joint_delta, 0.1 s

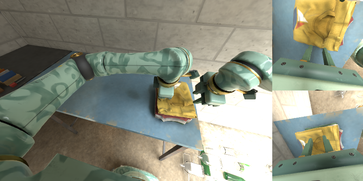R joints 108 49 -96 125 -135 96 135, 481 -178 963, 34 4 -94, -94 -6 -34, 34. L joints 92 9 -79 105 106 -123 48, 474 -32 964, 34 -6 -94, -94 -8 -34, 35. Torso joints 269. Base. Camera 171 19 1301, 64 16 -76, 24 -97 0

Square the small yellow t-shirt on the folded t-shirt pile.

L496498502495489503490500 B500500500
